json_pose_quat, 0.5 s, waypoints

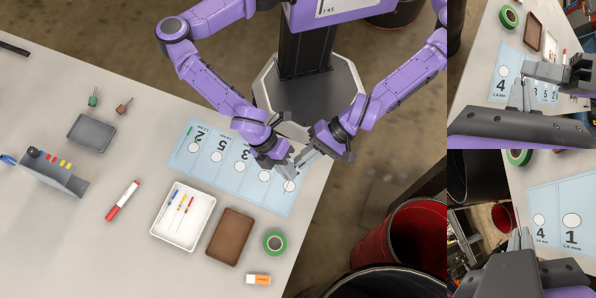R 584 -300 88, 47 40 -79, -48 -64 -60, 7. L 560 -264 92, 20 -74 -65, -48 -65 59, 5. Camera 914 -465 1152, -38 1 -92, 21 98 -7
{"right": {"position": [0.584, -0.300, 0.088], "rotation": [0.280, -0.891, 0.318, -0.162], "gripper": 0.007}, "left": {"position": [0.560, -0.264, 0.092], "rotation": [0.373, 0.887, -0.191, 0.193], "gripper": 0.005}}

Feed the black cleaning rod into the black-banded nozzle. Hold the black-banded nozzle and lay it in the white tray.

{"left": {"position": [0.561, -0.264, 0.092], "rotation": [0.371, 0.888, -0.192, 0.195], "gripper": 0.021}}
